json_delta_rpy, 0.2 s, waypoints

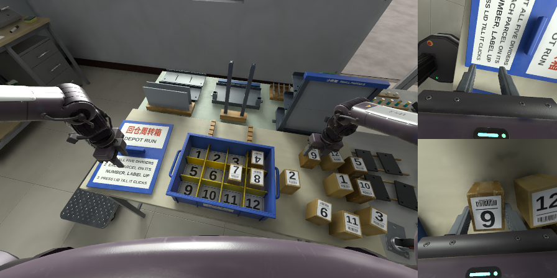R 516 -474 854, 1 0 -100, -18 -98 0, 56. L 433 323 963, 0 0 -100, 100 0 0, 40. Base. Head 0 54. Camera 129 -1 1513, 58 0 -81, 0 -100 0

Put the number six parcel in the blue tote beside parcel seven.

{"right": {"position": {"x": -0.5, "y": 3.3, "z": 24.7}, "grip": 0.46}, "left": {"position": {"x": 0.0, "y": -0.1, "z": 0.1}}}
